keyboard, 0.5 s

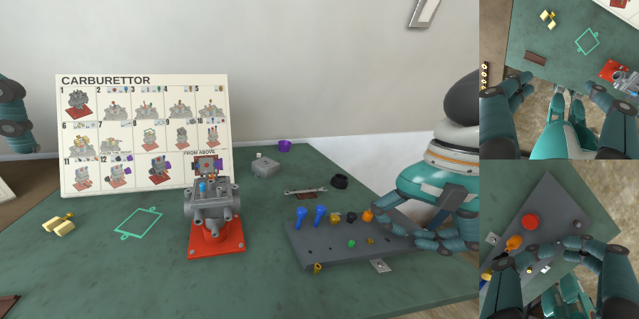R 297 258 181, 4 100 -5, 81 -6 -58, 10, tips 0 -14 130, 12 13 131, -12 13 131. L -272 62 132, 0 100 1, 88 0 48, 80, tips 0 49 146, 12 -48 146, -12 -48 146. Base. Head -9 29. Camera 282, 0 48 88, 100 0 0

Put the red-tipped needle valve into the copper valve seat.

R> d2 r18 w1 i2 j2 x1
